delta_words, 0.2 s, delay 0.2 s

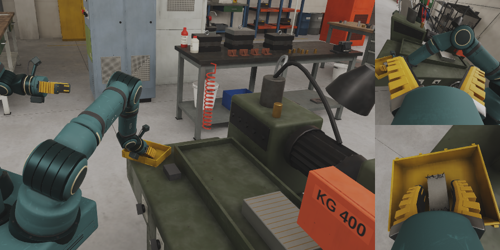R -155 748 1298, 30 68 66, 91 0 -42, 50. L -400 377 1056, 100 7 4, 6 -31 -95, 87. Camera 732, 2 42 91, 100 -5 0

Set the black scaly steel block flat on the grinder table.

R right 9 up 39 near 16 ccw 7 open 14 L right 0 open 1
